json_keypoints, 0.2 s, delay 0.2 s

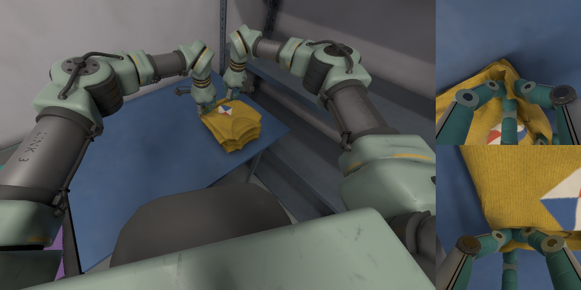R 661 -193 89, 11 6 -99, 9 99 7, 4, tips 0 -4 146, 7 8 147, -12 10 144. L 603 -67 89, 15 -4 -99, 90 41 12, 4, tips 0 15 146, 6 -3 146, -7 -2 148. Base. Head -12 54. Camera 97 -16 552, 57 -12 -82, -20 -98 0
{"right": {"points": [648.5, -199.3, 208.3, 660.4, -204.4, 88.4, 662.5, -180.7, 90.0], "thumb": [0.0, -3.6, 146.4], "index": [7.2, 8.0, 147.2], "middle": [-12.2, 9.6, 144.4]}, "left": {"points": [584.8, -61.9, 207.1, 613.7, -62.0, 90.1, 592.3, -71.8, 87.2], "thumb": [0.0, 14.7, 145.7], "index": [6.4, -2.9, 146.4], "middle": [-7.3, -2.4, 147.6]}, "base": [0.0, 0.0, 0.000], "head": [-0.202, 0.950]}

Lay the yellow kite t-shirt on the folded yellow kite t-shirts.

{"right": {"points": [651.5, -197.4, 213.5, 656.0, -217.1, 93.0, 660.2, -170.8, 94.5], "thumb": [0.0, 20.8, 129.5], "index": [-23.3, -13.6, 120.2], "middle": [12.1, -7.0, 126.0]}, "left": {"points": [588.7, -59.0, 211.5, 623.0, -56.9, 93.9, 577.7, -77.7, 90.9], "thumb": [0.0, -9.9, 130.7], "index": [-24.9, 14.5, 117.8], "middle": [26.8, 15.8, 117.2]}, "base": [0.0, -0.1, 0.000], "head": [-0.204, 0.950]}
